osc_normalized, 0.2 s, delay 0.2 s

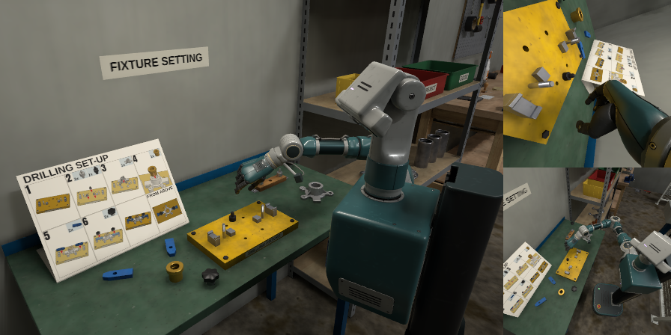R 539 -254 96, 55 -15 -82, 36 93 7, 24, tips 16 20 124, 15 74 125, 6 44 74, -10 40 66, -21 39 59. Base. Camera -58 656 678, 48 -77 -42, -85 -53 0

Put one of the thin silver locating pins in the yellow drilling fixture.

[0.067, -0.316, 0.000, -0.019, 0.014, -0.057, 0.48, 0.000, 0.000, 0.000, 0.000, 0.000, 0.000, 0.000, 0.000, 0.000, 0.000, 0.000, 0.000, 0.000, 0.000, 0.000, 0.000, 0.000, 0.000]
